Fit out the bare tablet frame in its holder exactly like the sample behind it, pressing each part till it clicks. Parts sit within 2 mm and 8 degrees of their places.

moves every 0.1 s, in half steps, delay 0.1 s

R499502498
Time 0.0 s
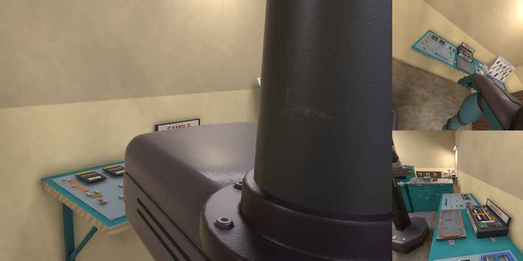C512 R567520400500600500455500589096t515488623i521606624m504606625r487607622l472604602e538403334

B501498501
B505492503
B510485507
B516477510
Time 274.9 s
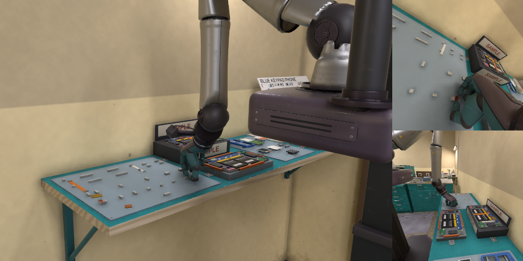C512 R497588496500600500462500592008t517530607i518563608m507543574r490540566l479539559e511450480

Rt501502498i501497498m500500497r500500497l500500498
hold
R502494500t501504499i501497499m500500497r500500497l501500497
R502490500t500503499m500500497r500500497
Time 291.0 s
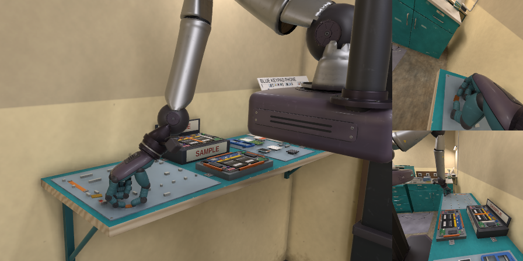C512 R462588445500600500405500467004t517532607i518560608m507544574r490540566l479539559e506453476

R502498500t501504498i501495498
R502492499i500496500m500500497r500500497l501500497
R502486499m500500497r500500497l501501498
R502480499i501496498m500500497r500500497l501501498
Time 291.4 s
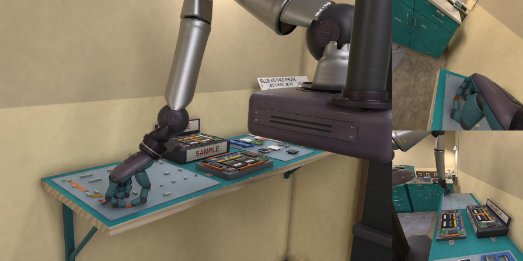C512 R462588445500600500405500467004t518533606i518559608m507544571r490540563l479539556e506452476

R502476500t500503498m500500497r500500497l500500498
R504472501i501495497m500500497r500500497l500500498
R504476501
Rm500501498r500501498l500501499
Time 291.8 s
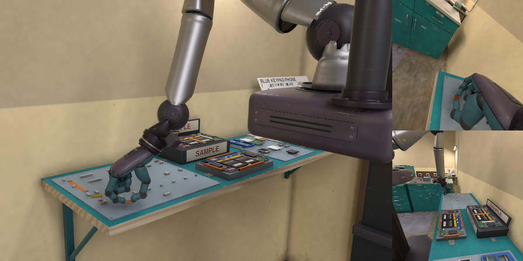C512 R462584445500600500405500467004t518533606i518559608m507544567r490540559l479540554e508449476

R502492500
hold
Rt499503498m500500499r499501499l500501499
R502498499
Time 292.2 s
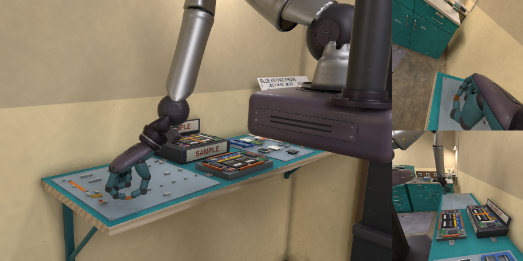C512 R462583445500600500405500467004t518533606i518559608m507545565r490541558l479541553e509448476

R504498501
R512492511500504500500
R522488528500510500500
R542484556500520500500
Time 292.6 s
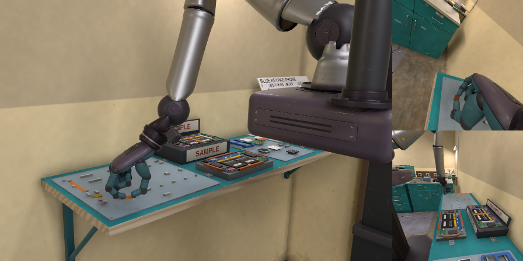C512 R462582446500600500405500469004t518533607i518559608m507544565r490541557l478541552e510447476

R560486581500530500500
R577488604500538500500
R587490616500544500500
R594492622500546500500
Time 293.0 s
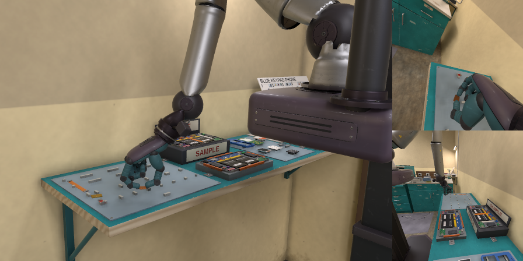C512 R472580460500600500401500486004t518533607i518559608m507544565r490541557l478541552e519443483

R593492626500546500500
R595494626500546500500
R595496626500546500500
R595496626500548500500
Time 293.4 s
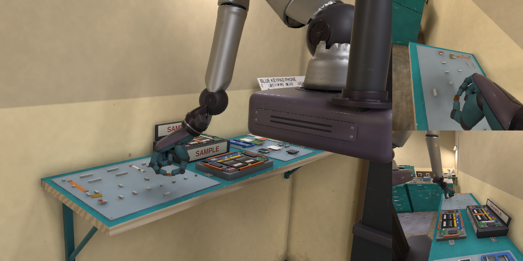C512 R487579481500600500401500513004t518533607i518559608m507544565r490541557l478541552e534441491

R593496626502548500500
R593496626502548500500
R593498626500546500500
R593498626500546500500
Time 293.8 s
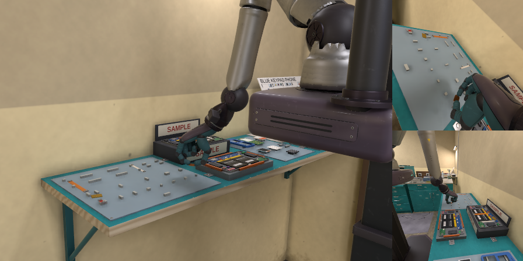C512 R503579503500600500408500540004t518533607i518559608m507544565r490541557l478541552e548441496

R593500624500546500500
R585502614500542498500
R575504599502538499500
R556508574502528500500
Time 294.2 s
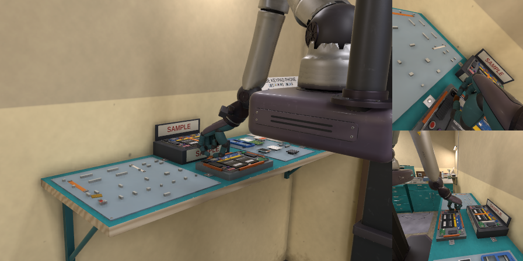C512 R518579524500600500422500562004t518533607i518559608m507544565r490541557l478541552e559442498

R538512548502518500500
R519510523500510500500
R508504510
hold
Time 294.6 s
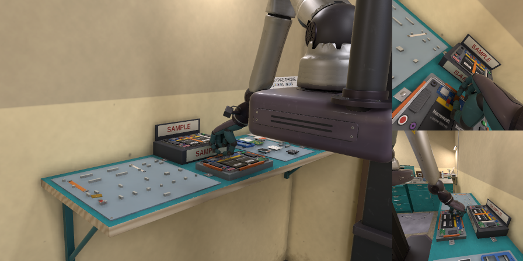C512 R524581532500600500429500571004t518533607i518559608m507544565r490541557l478541552e562444500

hold
hold
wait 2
R499500496
hold
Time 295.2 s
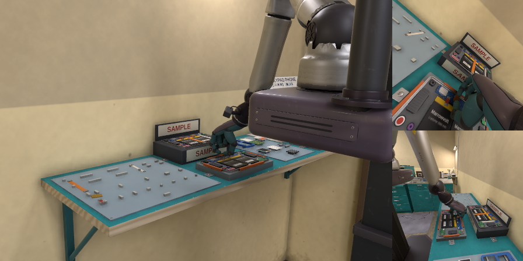C512 R524581532500600500429500571004t518533607i518559608m507544565r490541557l478541552e562444500

hold
hold
R500498498
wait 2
R500502498500502500500
R500504500500504500500
R500508500
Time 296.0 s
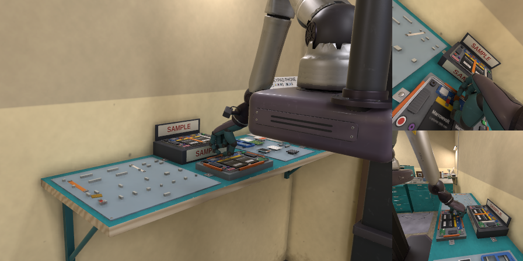C512 R524581532500600500430500571004t518533607i518559608m507544565r490541557l478541552e561444500

R500508500
R500506498
hold
hold
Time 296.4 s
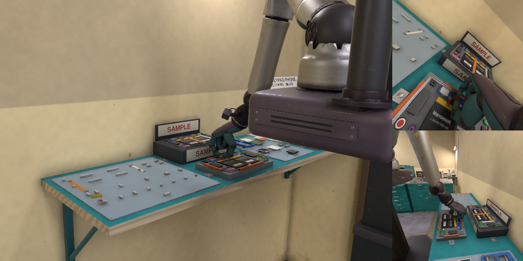C512 R524583532500600500431500572004t518533607i518559608m507544565r490541557l478541552e560445501

hold
Rt500501500i501497499
R500498498t501500500i500499500
Rt500498500i500502500
Rt500496500i499504500
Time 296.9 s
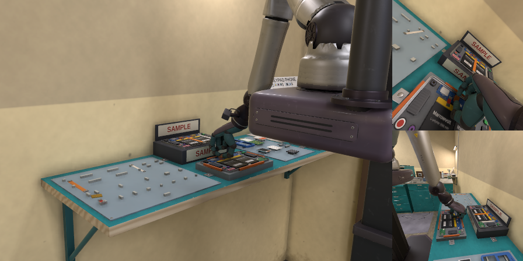C512 R524583532500600500431500572005t518532607i518559608m507544565r490541557l478541552e560445500

Ri499505500m500500501
Rt500498500m500499505r500498503l500499503
Rm500499507r500499506
Rm500499507l500500504
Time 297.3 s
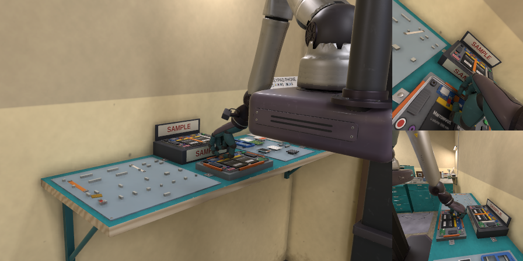C512 R524583532500600500431500572010t518529607i518564608m507544567r490540559l478541553e560445500

R500498498r500500504l501499505
R500496498m499500503l501498503
R500494498r500500502l501499503
R500490498r500500502
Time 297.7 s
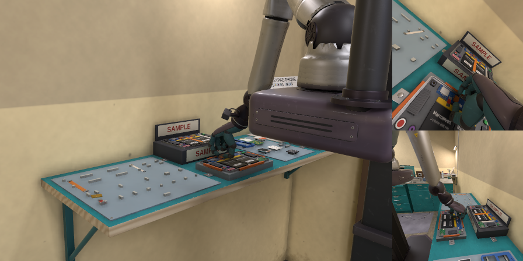C512 R524582532500600500431500572010t518529607i517564608m507543573r490540564l478540558e560445500

R502484499l500500501
R502476499
R500476498
hold
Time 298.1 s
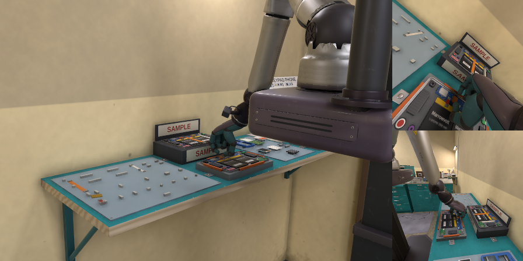C512 R524580532500600500431500572010t518529607i517565608m506543574r490540566l478539560e561442499

hold
hold
hold
Rt500505500i501495500
R502502499
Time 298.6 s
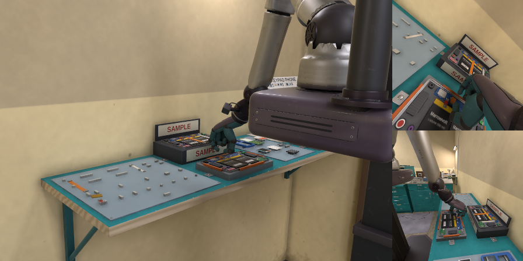C512 R524578532500600500431500572010t518529607i517564608m506543574r490540566l478539560e561442498

R502506499i501495500
R502508499t500502500i500497500
R500510498
R500510498t500498499i500499499
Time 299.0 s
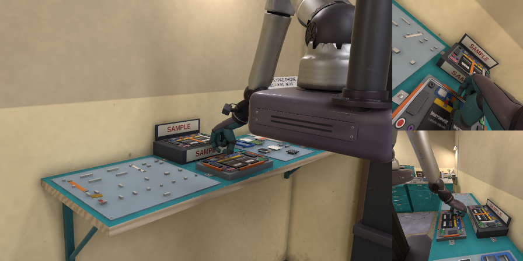C512 R524579532500600500431500572002t518534607i518559608m506543574r490540566l478539560e561443499

R500508498502502500500t500504497i501493496m500500499r500500499l501500499
R502506499t500502500i500499500m500501501r500501500l501500500
Rt500506497i501494497m500501499r500500499l501500499
R502500499500500500500t500500501i500503501m500501501r500500501l500500501
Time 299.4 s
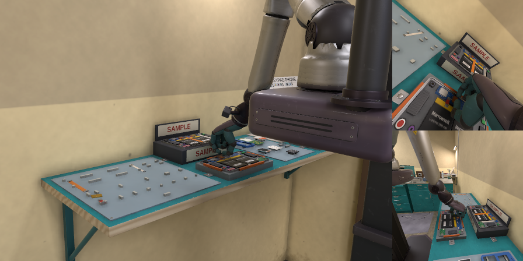C512 R524581532500600500431500573000t518536605i519556607m506543574r490540565l479539559e560444500

Rm500500501
hold
Ri499501501
hold
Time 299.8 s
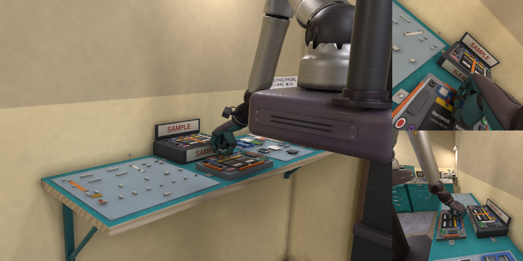C512 R524581532500600500431500572000t518536606i518558608m506544575r490540566l479539560e560444500

R500502500
R498504500
R499506498
R499508498500498500500
R500510498
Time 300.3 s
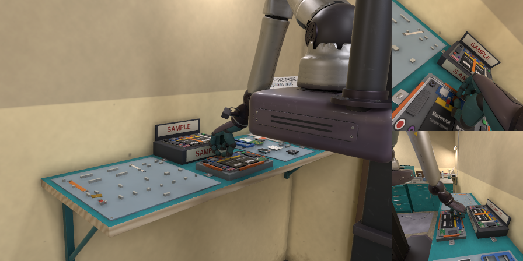C512 R524582532500600500431500572000t518536606i518558608m506543575r490540566l479539560e560445500

R502516499
R502522499
R502530499t500499501i500501501
R502532499t500499502
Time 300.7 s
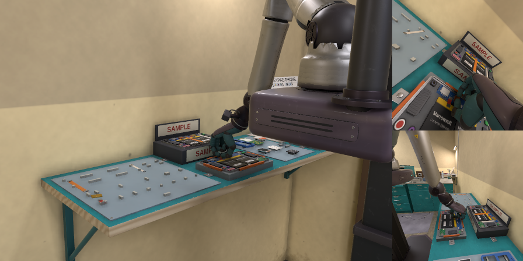C512 R523584533499600501430499572000t518536604i519557605m506543574r490540566l479539560e560447501

R503532497t500500502
R503522497t500506500i500496500m500500498r500500498l500500498
R503506497t502513496i502489496m500500497r500500497l501500497
R502498499t503521490i504482491m500500497
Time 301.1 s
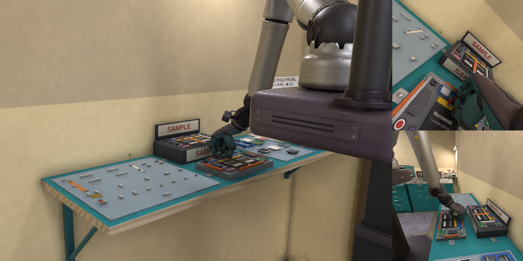C512 R523584533499600501431499572000t518540602i520555604m506543573r490540565l479539558e560447501

R502494500i503484491m500500497r500500497l501501497
R502482500t502513492i501488494m500500497r500500497
R502462500t502509495i502491496m500500497l501500498
R502456499t500494503i499506503m500499503r500500502l500499503
